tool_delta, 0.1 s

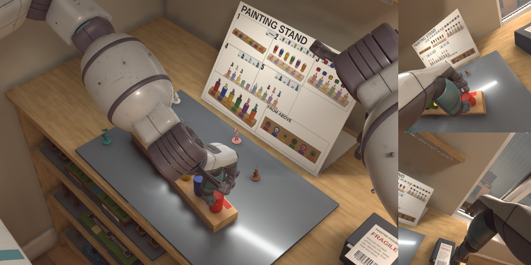R 325 597 622, 9 99 9, 82 -12 56, 119, tips 21 -14 152, 30 130 154, 6 130 155. L 40 896 730, -2 100 1, -54 0 -84, 22, tips 21 -36 152, 34 -79 154, 8 -78 154. Camera 997, 0 70 72, 100 0 0

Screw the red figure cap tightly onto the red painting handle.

R500501500t500500500i500500500m500500500 L498500504500502560485t504473491i498514496m499513495
